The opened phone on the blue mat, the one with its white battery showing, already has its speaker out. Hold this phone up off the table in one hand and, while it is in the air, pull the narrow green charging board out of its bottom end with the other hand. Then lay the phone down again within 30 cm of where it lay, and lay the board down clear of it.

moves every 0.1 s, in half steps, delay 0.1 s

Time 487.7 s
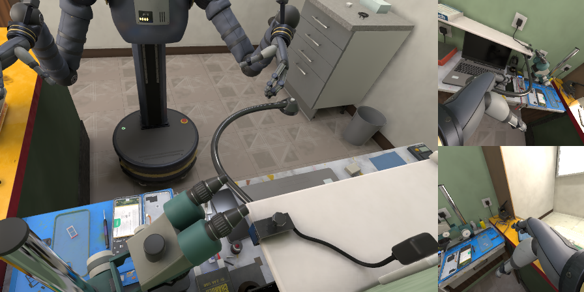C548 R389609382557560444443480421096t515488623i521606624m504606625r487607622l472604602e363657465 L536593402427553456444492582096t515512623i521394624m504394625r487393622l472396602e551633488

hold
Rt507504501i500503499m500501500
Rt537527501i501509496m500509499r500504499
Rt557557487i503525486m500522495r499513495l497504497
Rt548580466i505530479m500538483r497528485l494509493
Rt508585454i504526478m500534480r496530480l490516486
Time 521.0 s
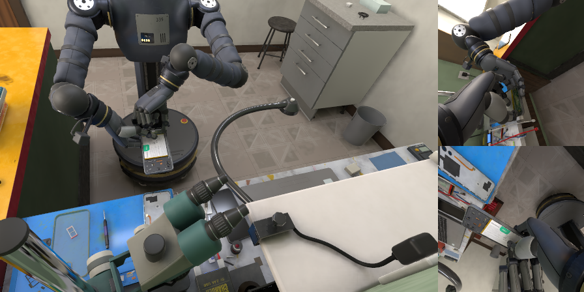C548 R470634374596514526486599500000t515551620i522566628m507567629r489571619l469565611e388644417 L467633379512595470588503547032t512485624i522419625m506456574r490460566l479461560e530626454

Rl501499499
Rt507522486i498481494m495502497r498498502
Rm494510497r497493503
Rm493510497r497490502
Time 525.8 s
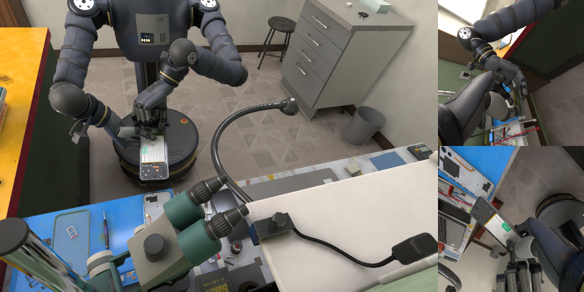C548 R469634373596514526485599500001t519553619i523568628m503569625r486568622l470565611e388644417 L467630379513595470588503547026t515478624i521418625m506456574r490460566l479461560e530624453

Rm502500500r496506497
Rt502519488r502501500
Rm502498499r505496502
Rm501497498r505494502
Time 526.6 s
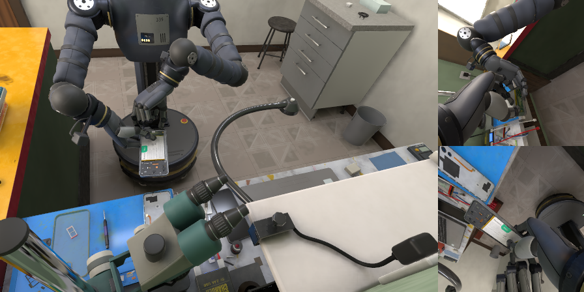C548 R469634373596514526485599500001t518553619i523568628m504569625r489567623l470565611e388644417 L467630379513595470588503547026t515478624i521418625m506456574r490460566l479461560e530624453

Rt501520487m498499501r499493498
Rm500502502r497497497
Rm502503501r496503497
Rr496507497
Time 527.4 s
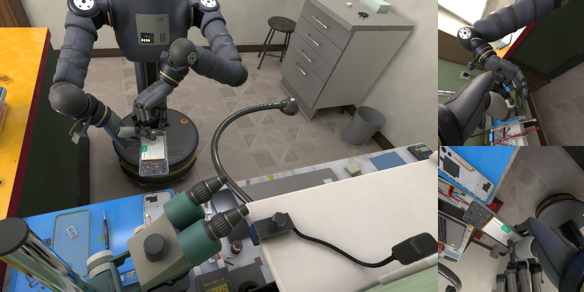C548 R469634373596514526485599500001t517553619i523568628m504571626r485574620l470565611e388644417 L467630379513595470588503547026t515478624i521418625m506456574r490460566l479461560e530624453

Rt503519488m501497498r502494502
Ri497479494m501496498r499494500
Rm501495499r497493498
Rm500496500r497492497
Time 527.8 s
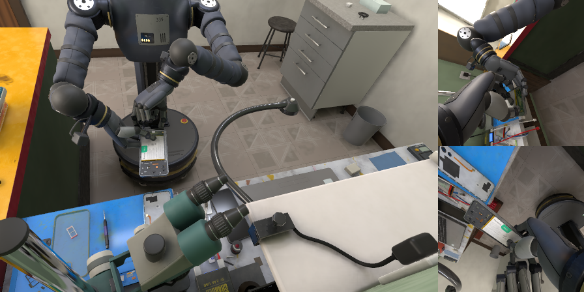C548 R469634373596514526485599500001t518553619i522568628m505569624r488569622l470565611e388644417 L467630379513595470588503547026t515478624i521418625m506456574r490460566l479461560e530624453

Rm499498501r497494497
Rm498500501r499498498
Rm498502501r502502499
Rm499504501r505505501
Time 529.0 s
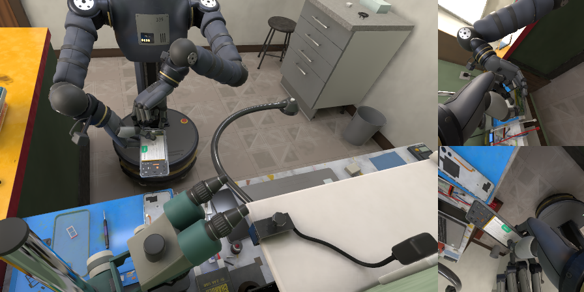C548 R469634373596514526485599500001t517553619i521568628m504570625r488569622l470565611e388644417 L467630379512595470589503545026t515478624i521418625m506456574r490460566l479461560e530624453

Rr498495498 L506504503497524500500
Rm500500499r500495499 L506504503497524500500
Rr502497500 L506504503494526500500
Rm500501499r504499501 L504502501496522499500
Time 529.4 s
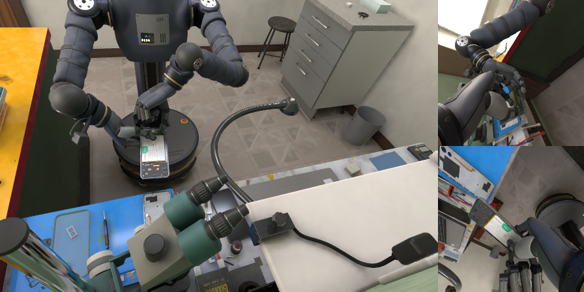C548 R469634373596514526485599500001t518553619i521568628m504569625r486566621l470565611e388644417 L468631380506594465596504528025t515478624i521418625m506456574r490460566l479461560e531625454

Rm500501500r505501501 L503500500497512500500
Rm500500501r504501501
Rr501502500
Rr498501499
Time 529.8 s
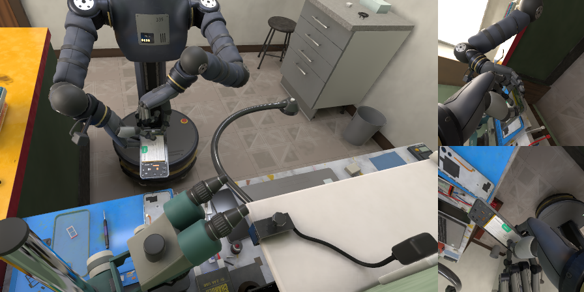C548 R469634373596514526485599500001t518553619i521568628m504570625r491568622l470565611e388644417 L469631379503593463598505521025t515478624i521418625m506456574r490460566l479461560e531626454

Rr494500498
Rr494499498
Rr497498500
Rr501498501 L500502503
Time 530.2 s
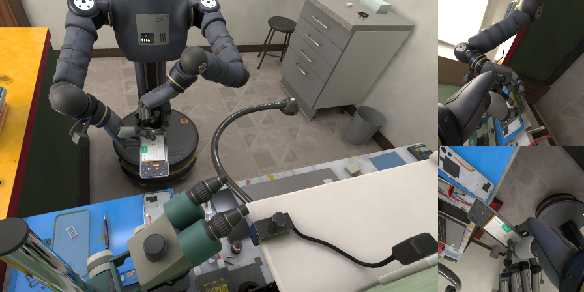C548 R469634373596514526485599500001t518553619i521568628m504570626r485569620l470565611e388644417 L469631379503593463598505521025t515478624i521418625m506456574r490460566l479461560e531626454

Rr504497502 L501508501
Rr506497501 L503512503
Rr506497500 L501514501
Rr503498499 L500512503
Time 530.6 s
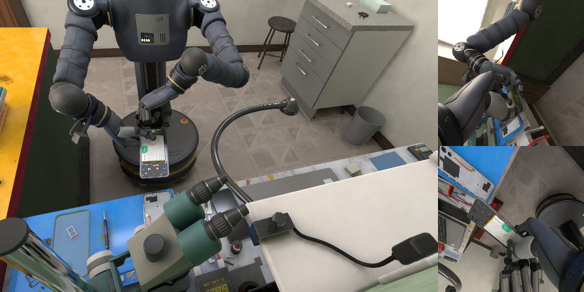C548 R469634373596514526485599500001t518553619i521568628m504570626r490568623l470565611e388644417 L469633380503593463598505521025t515478624i521418625m506456574r490460566l479461560e532627455

Rr499497497 L500506503501500501500
Rm500499499r495497497
Rm499498499r494496497 L500502500t501500500
Rm499498499r495494496 Lt502499500
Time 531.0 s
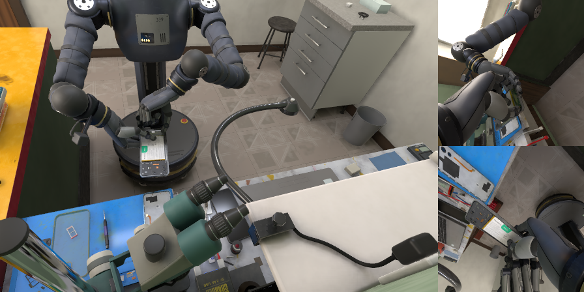C548 R469634373596514526485599500001t517553619i521568628m504570625r488570621l470565611e388644417 L469633380503593463598505521025t514477624i521419625m506456574r490460566l479461560e532627455

Rr497492497 Lt502493500i500516500
Rm500497499r501492499 Lt502490500
Rm501497499r505491500 Lt502488499
Rm502497500r506490501 Lt503485498
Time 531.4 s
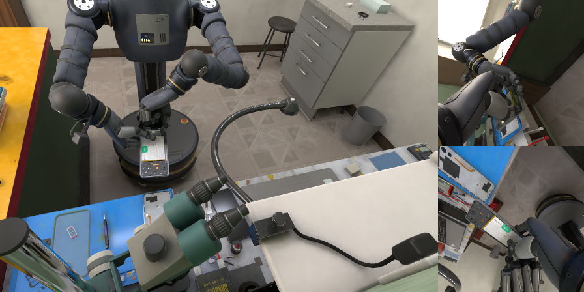C548 R469634373596514526485599499001t517553619i521568628m503570625r484568621l470565611e388644417 L469633380502593463598506521023t514477625i521423627m506456574r490460566l479461560e532627455

Rm502498500r506489501 Lt504483496
Rr505489499 Lt505481494
Rr503489496
Rm499499500r500493496
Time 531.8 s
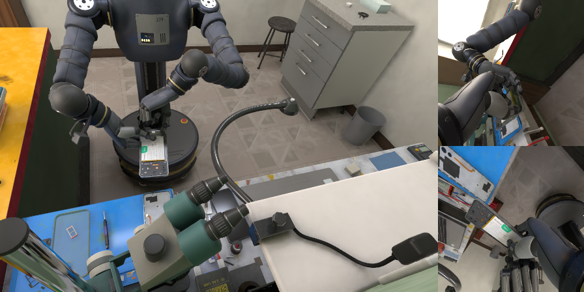C548 R469634373596514526485599499001t517553619i522568628m505570625r492568624l470565611e388644417 L469633380502593463598506521022t515475625i521421627m506456574r490460566l479461560e532627455

Rt503520487i499478494m498499499r495498497
Rm497499499r494500497
Rt503519488i499479494m497498499r494499497
Rr495495496
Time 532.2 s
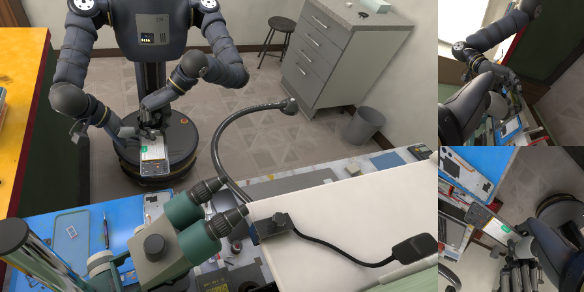C548 R469634373596514526486599499001t517553619i522568628m503571625r486571622l470565611e388644417 L469633380503593463598506521021t516474624i521420627m506456574r490460566l479461560e532627455

Rm501497499r499492497
Rm503496499r503490498 L501500499508500503500
Rm505496500r507488500 L503496494523500506500
Ri498478494m505496500r507486500 L501492490530502507500
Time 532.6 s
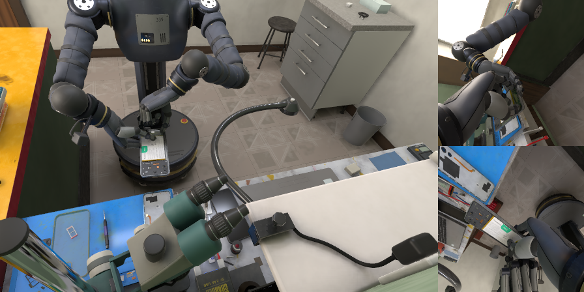C548 R469634373596514526485599499001t518553619i522568628m504570625r485569620l470565611e388644417 L469633380501595467598506521021t515474624i521420627m506456574r490460566l479461560e530625454

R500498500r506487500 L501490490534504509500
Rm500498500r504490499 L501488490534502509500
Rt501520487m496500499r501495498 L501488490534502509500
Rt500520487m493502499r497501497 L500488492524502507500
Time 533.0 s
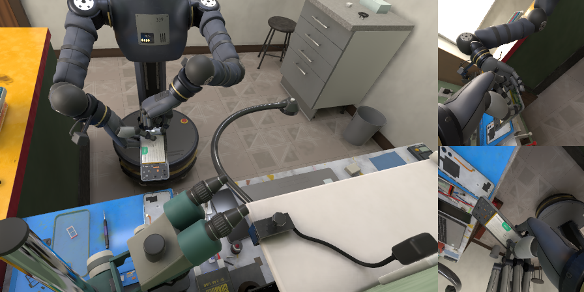C548 R469634373596514526486599500001t520553619i522569628m507568625r493562623l470565611e388644417 L469631378494599491597507521013t517468623i521423627m506456574r490460566l479461560e523617448

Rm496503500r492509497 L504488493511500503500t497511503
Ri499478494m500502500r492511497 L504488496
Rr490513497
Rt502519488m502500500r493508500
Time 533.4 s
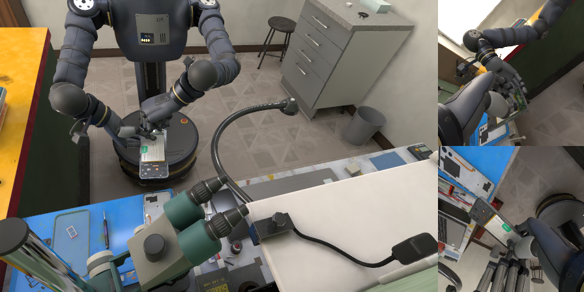C548 R469634373596514526486599500001t518554619i522569628m503571625r484571619l470565611e388644417 L470629377492600499597508521011t516471624i521434625m506456574r490460566l479461560e521614447

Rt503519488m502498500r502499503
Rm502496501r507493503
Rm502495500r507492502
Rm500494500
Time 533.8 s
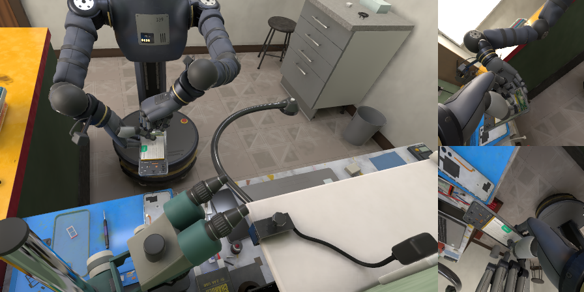C548 R469634373596514526485599500001t517553619i523568628m505570626r485572621l470565611e388644417 L470629377492600499597508521013t515473624i521434625m506456574r490460566l479461560e521614447

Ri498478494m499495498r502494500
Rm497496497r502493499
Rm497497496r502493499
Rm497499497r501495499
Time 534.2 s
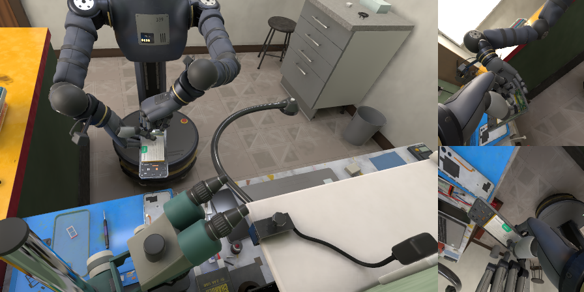C548 R469634373596514526485599500000t519553619i522569628m503568625r488566622l470565611e388644417 L470629377492600499597508521013t515473624i521434625m506456574r490460566l479461560e521614447

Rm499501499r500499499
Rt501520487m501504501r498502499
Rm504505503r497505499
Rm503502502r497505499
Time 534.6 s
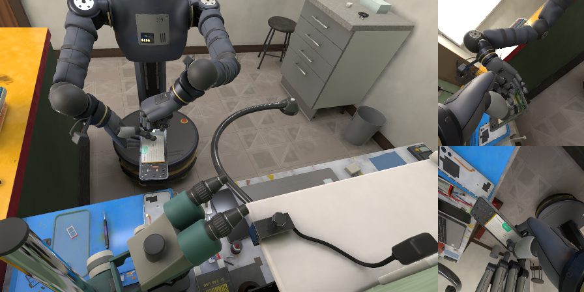C548 R469634373596514526485599500001t519553619i522569628m503570624r488567621l470565611e388644417 L470629377492600499597508521013t515473624i521434625m506456574r490460566l479461560e521614447

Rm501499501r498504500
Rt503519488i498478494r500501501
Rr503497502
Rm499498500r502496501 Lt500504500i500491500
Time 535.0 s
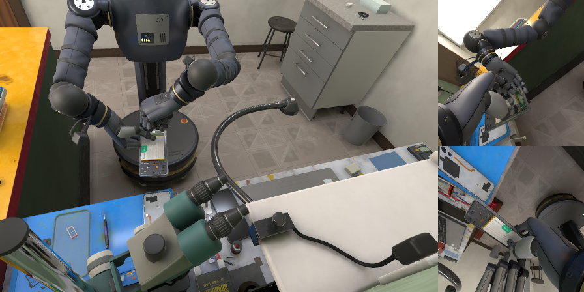C548 R469634373596514526485599500001t518554619i522569628m505571626r486572621l470565611e388644417 L470629377492600499597508521013t515473624i521434625m506456574r490460566l479461560e521614447

Rm499497499r501497500 Li500484500
Rm499498499r501496498
Rm500498499r501495498
Rr501495498 Lt500501500
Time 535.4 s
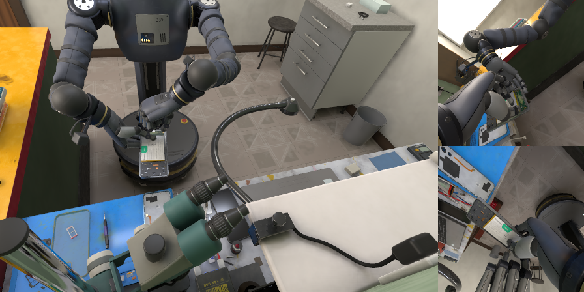C548 R469634373596514526485599500001t518553619i522569628m503570625r488568621l470565611e388644417 L470629377492600499597508521024t515477624i521419625m506456574r490460566l479461560e521614447

Rm501499500r500496498
Rm501500500r499498499
Rm501501501r499500500
Rr499502502
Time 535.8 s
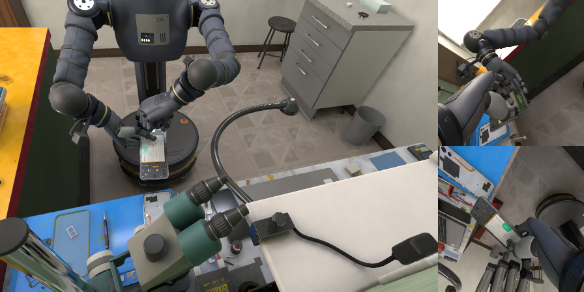C548 R469634373596514526485599500001t519553619i521569628m504569625r487566620l470565611e388644417 L470629377492600499597508521025t515478624i521419625m506456574r490460566l479461560e521614447

Rr499503503
Rm499500499r500503503
Rr501500500
hold
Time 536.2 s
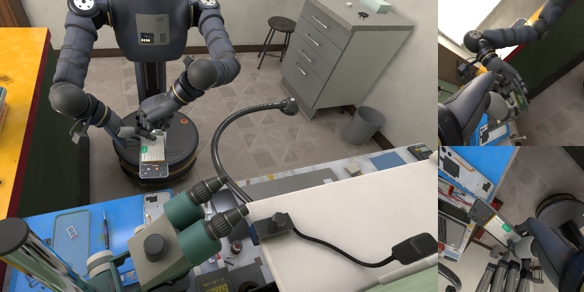C548 R469634373596514526485599500001t518553619i522569628m504570625r487570624l470565611e388644417 L470629377492600499597508521025t515478624i521419625m506456574r490460566l479461560e521614447

Rr500498498
Rr500499499
Rr500499499
L500500503493500499500
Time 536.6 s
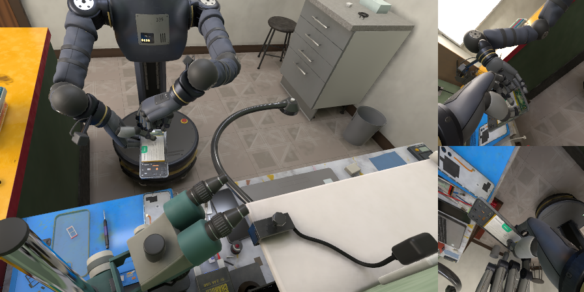C548 R469634373596514526485599500001t518553619i522569628m504570625r487568622l470565611e388644417 L470629377492600499597508521025t515478624i521419625m506456574r490460566l479461560e521614447

Rr501499499 L500502506486500497500
Rr501498499 L499504510479500496500
L499506510473500493500
L497506511472500491500
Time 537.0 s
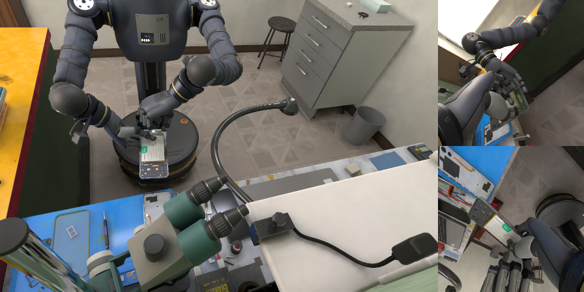C548 R469634373596514526485599500001t518553619i522569628m504570625r488568621l470565611e388644417 L469629378495599487598508520025t515478624i521419625m506456574r490460566l479461560e526620450

Rr499498500 L497506511473500493500
Rr499498501 L497504508477500494500
Rr499498501 L499504507482500496500
Rr499499501 L499504504486500497500
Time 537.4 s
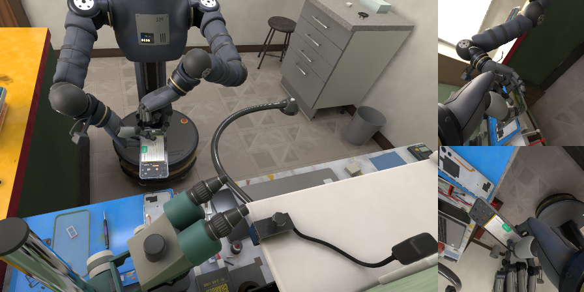C548 R469634373596514526485599500001t518553619i521569628m504570625r487567622l470565611e388644417 L469630379500595469598506519025t515478624i521419625m506456574r490460566l479461560e530625453

Rr500499500 L499504504490500499500
Rr501500499
Rr502500497
Rr502500497
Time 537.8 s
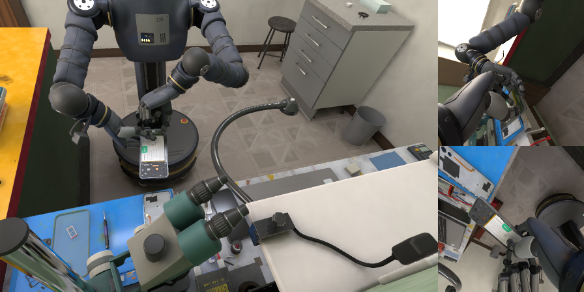C548 R469634373596514526485599500001t518553619i521569628m504570625r487568622l470565611e388644417 L469631380501593463598506519025t515478624i521419625m506456574r490460566l479461560e531626454

hold
hold
Rr499499502 L501502501
Rr498498503 L501506501
Rr497497504 L500508503
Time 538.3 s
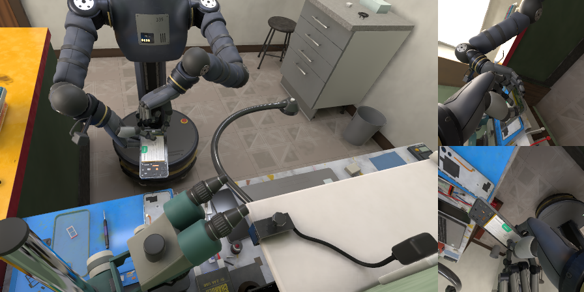C548 R469634373596514526485599500001t518553619i521569628m504570625r488569621l470565611e388644417 L469631380501593464598506519025t515478624i521419625m506456574r490460566l479461560e532627454

L500510503
Rr499498500 L500510503501498501500
Rr501498497 L500508500
Rm500499501r503501496 L500506500
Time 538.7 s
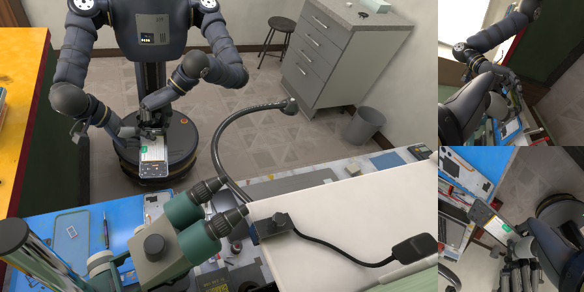C548 R469634373595514526485599500001t518554619i522569628m504571625r485568624l470565611e388644417 L469633380501593464598507520025t515477624i521418625m506456574r490460566l479461560e532628455

Rm501499501r504502496 L500506500i501500500
Rm501498501r504499495 Lt501501500
Rm501496500r503495496 Lt502501500
Rm500495499r500491499 L501502501t502501501
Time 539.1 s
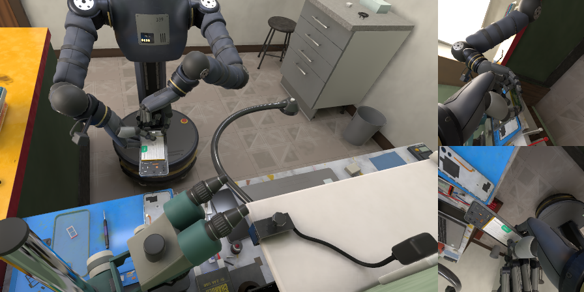C548 R469634373596514526485599500001t518554619i522569628m505571626r490572619l470565611e388644417 L469634380501593464598507520025t515477624i521418625m506456574r490460566l479461560e532628455

Rm499494498r498488502 Li499500500
Rt503519487m499494496r496487503 Lt502494501i499511500
Ri499477494m499495495r496487502 Lt502493500i500517500
Rr497487500
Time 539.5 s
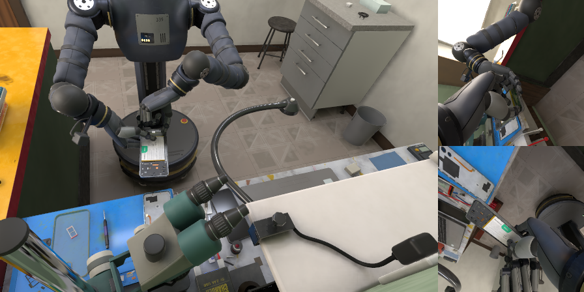C548 R469634373595514526485599499001t518554619i522569628m504569625r486568624l470565611e388644417 L469633380501593464598507520023t514476625i521421626m506456574r490460566l479461560e532628455

Rm500496497r500488496 L500506500500500500500i500513500
Rt503520487m501497499r503494496 Li500511499
Rm502498502r507502497
Rm502498504r507506496
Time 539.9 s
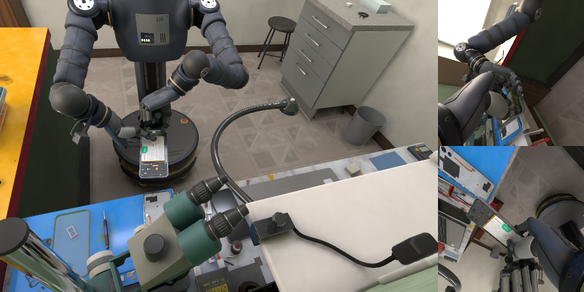C548 R469634373596514526486599499001t518553619i523569628m504570623r484568624l470565611e388644417 L469633380500593463598507520023t514478626i521424627m506456574r490460566l479461560e532628455

Rm502498504r508505496
Ri497478494m501496502r505500495
Rm499495499r500493496
Rt504518488i497476493m497493495r498495499
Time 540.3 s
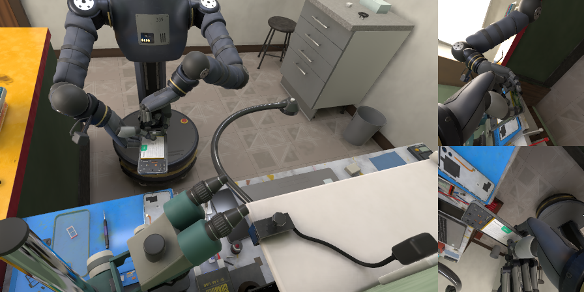C548 R469634373596514526485599500001t517554618i522569628m506571629r493574619l470565611e388644417 L469634380501593464598507520023t514478626i522424627m506456574r490460566l479461560e532628455

Rm495497495r498497500 Lt503494499
Ri499475493m496499495r500498500
Rm498498495 L503504500
Rt504518489m500496496r501500500
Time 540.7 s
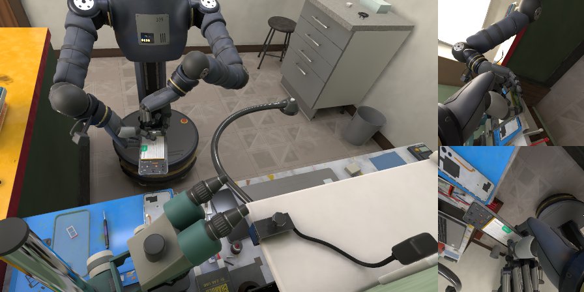C548 R469634373596514526485599499001t517554619i523568628m502572624r490573619l470565611e388644417 L469633380501593464598507520023t514478626i522424627m506456574r490460566l479461560e532628455

Rt503518489i497474492m502494498r501501500
Rm503492501r501502501
Ri497475492m503491503r501504501
Rt504520487i498479494m502489503r500491498
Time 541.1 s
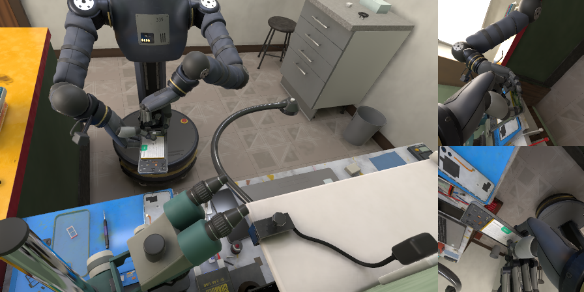C548 R469634373596514526485599500001t517553619i523567628m505571625r491575620l470565611e388644417 L469634380501593464598507520023t514478626i522424627m506456574r490460566l479461560e532628455

Rt505520487
Ri497477493m499490498r500494498 L501502501500500503500
Rt504520487m497492494r500497499 L503506500500500506500
Rm495498495 L504508501499500507500
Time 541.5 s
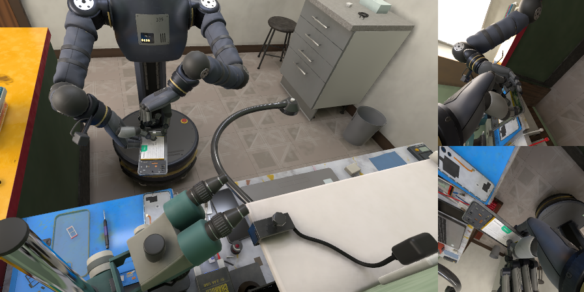C548 R469634373596514526485599499001t518553619i522568628m505569628r491571619l470565611e388644417 L469633380499593463598508520023t514478625i522424627m506456574r490460566l479461560e532629455

Rm495501495
Rt504519488m497501495 L503506500
Rm500499495r501498499
Rt504518488m502497498r502499500l500499499
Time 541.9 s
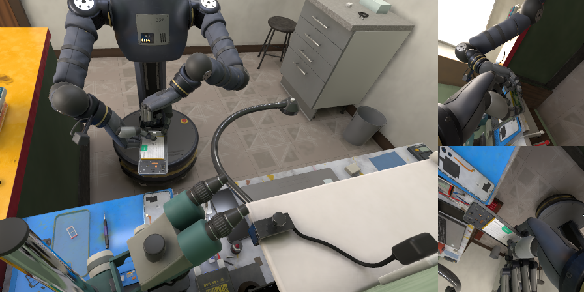C548 R469634373596514526485599499002t517553619i521568628m501572623r490572619l469565611e388644417 L469634380497593463597511519023t514478625i522424627m506456574r490460566l479461560e532630456

Ri499476493m504495502
Rm504492504r501499500l500499499
Ri498475493m503488503l500500501
Ri498475492m501489502
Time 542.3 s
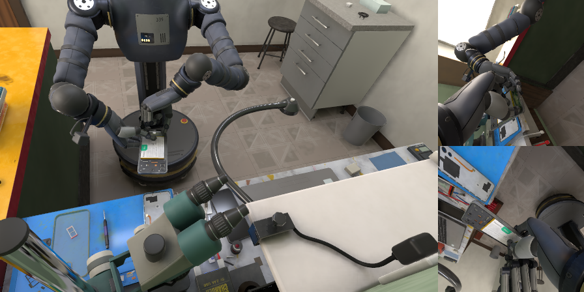C548 R469634373596515526485599499001t517553619i522568628m506571626r491573619l469564610e388644417 L469634380497593463598511519023t513478625i522424627m506456574r490460566l479461560e532630456

Rt504519488m498489499r500498499 Lt502489499i499505498
Rm495490495l501500500 Lt503481497i499514498
Rm494495495r500498499 Lt505473494i499515498
Rm493500495 Lt507468491
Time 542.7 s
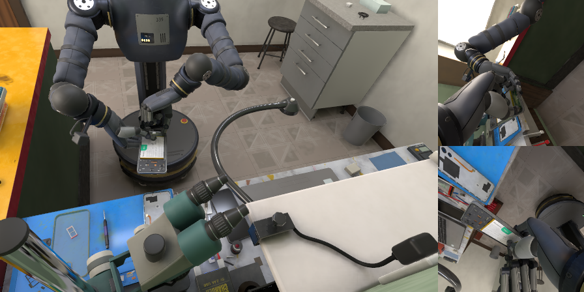C548 R469634373595515526485599499001t517553619i523567628m504570628r491573619l469564611e388644417 L469634380497593463597510520021t513475626i521422627m506456574r490460566l479461560e533630456

Ri497475492m495502495r501499500 Lt508465487
Rt505520486i497478493m498501495r501493499 Lt508464485
Rt505520487i497478494m502498496
Rt505519488i498477493m503498500r502495500 Lt506466485
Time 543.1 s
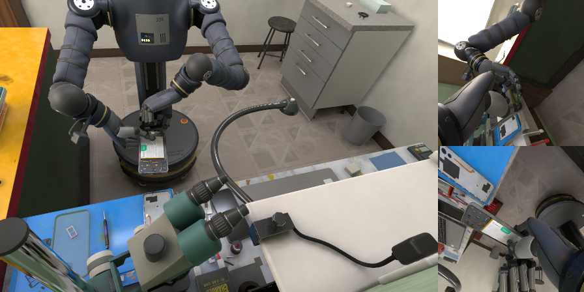C548 R469634373595515526485599499002t518554618i522569628m501573623r489573618l470564611e388644417 L470634380498593463597510520018t516470625i521416628m506456574r490460566l479461560e533630456

Rt504518489i499475493m504496504r502497500
Ri499475493m504491504
Rm503489503
Rt504518488m501489500
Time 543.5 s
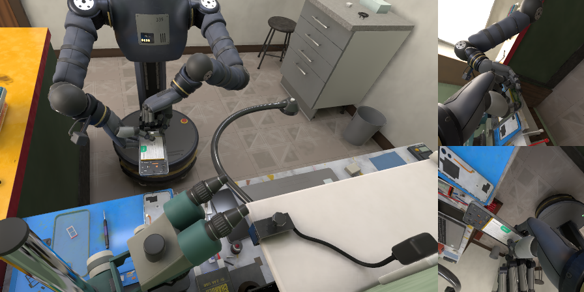C548 R468634373595515526485599499001t518554618i522569629m506571628r491573619l470564611e388644417 L470634380498593463597510520018t516469625i521415628m506456574r490460566l479461560e533630456

Rm498489497
Ri498475493m496492495
Rm493497495r500497499 L493504507
Rm493500495 L493504513
